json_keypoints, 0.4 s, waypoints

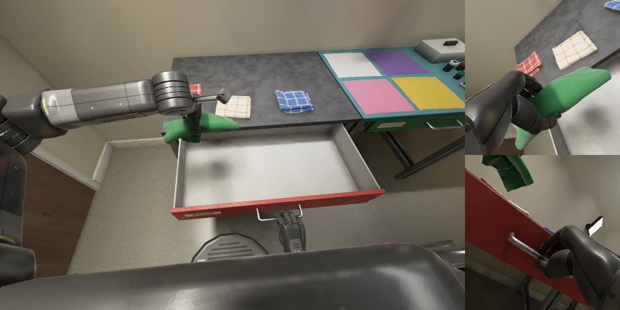R 211 -190 755, 77 0 -64, 64 1 77, 0, tips 16 40 124, 24 52 125, 4 52 125, -12 56 120, -28 55 108. L 476 70 996, 2 0 -100, -100 0 -2, 46, tips 17 -12 125, 20 -74 126, 4 -72 126, -12 -70 122, -28 -65 110. Base. Head -5 56. Camera 70 -7 1412, 54 -5 -84, -9 -100 0
{"right": {"points": [119.0, -189.7, 832.2, 204.7, -190.0, 747.6, 217.5, -189.8, 762.9], "thumb": [15.8, 39.7, 123.7], "index": [23.8, 52.3, 125.3], "middle": [3.6, 51.6, 125.0], "ring": [-11.9, 56.5, 120.3], "little": [-27.7, 55.0, 108.4]}, "left": {"points": [473.2, 69.2, 1115.6, 443.2, 69.6, 994.9, 508.7, 69.7, 996.4], "thumb": [17.0, -12.4, 124.8], "index": [19.6, -74.0, 126.0], "middle": [3.8, -71.9, 125.7], "ring": [-12.2, -70.1, 121.8], "little": [-27.9, -64.8, 109.6]}, "base": [0.0, 0.0, 0.000], "head": [-0.087, 0.976]}

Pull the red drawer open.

{"right": {"points": [117.9, -189.2, 833.1, 203.5, -189.0, 748.5, 216.4, -189.0, 763.9], "thumb": [20.0, 71.8, 106.7], "index": [19.2, 32.1, 115.3], "middle": [4.0, 47.0, 122.4], "ring": [-11.2, 51.8, 118.3], "little": [-27.3, 52.2, 107.6]}, "left": {"points": [436.6, 38.7, 1092.6, 413.3, 39.0, 972.1, 464.3, 39.0, 973.1], "thumb": [19.3, -57.9, 110.6], "index": [19.9, -48.1, 118.4], "middle": [4.5, -57.0, 120.7], "ring": [-11.9, -64.6, 119.9], "little": [-27.7, -64.5, 109.5]}, "head": [-0.085, 0.976]}
